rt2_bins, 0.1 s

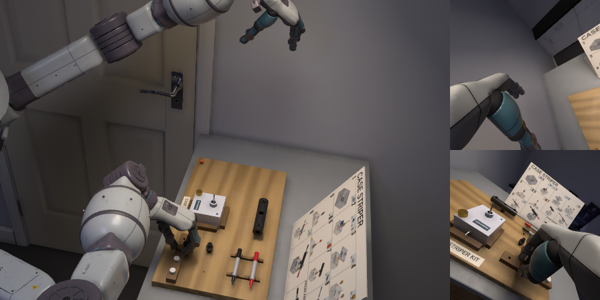R 661 -145 59, 8 -4 -100, 93 -35 8, 10, tips 22 41 153, 34 72 155, 9 71 155. L 939 195 477, -16 34 -93, -99 -4 16, 119, tips 21 14 152, 30 -130 154, 6 -130 154. Base. Camera 548 -1090 1157, 17 76 -63, 98 -17 6

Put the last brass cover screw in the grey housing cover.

0 128 128 129 128 128 128 255 128 127 128 128 128 128 128 128 128 128 128 128 128 128 128 0 128 128 128 128 128 128 128 128 128 128 128 128
